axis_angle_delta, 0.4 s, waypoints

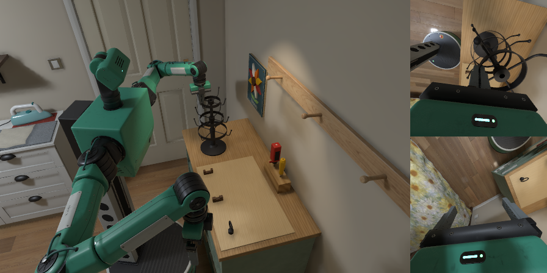R 477 -483 474, 0 -1 -100, 0 100 -1, 110. L 330 456 354, 1 1 -100, 93 37 2, 3. Base. Camera 603 -915 1195, -15 77 -62, 99 15 -6

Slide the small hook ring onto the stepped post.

right position: 0.0 0.0 0.0; rotation: 0.95 0.24 -0.19 0.4
left position: 0.0 0.0 -0.6; rotation: 0.33 -0.94 0.03 0.3; gripper: 0.0
base: 0.0 0.0 0.0
